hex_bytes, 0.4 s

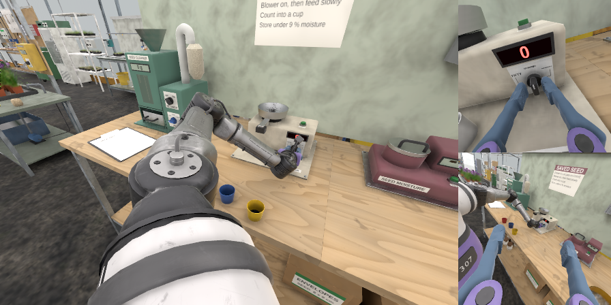R 340 115 -61, -30 12 95, 95 -1 30, 100. L 281 437 679, 46 24 85, 88 0 -47, 26. Camera 490, 0 55 84, 100 0 0

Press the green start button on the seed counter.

80080080080080080000081C80474C800800800BD1
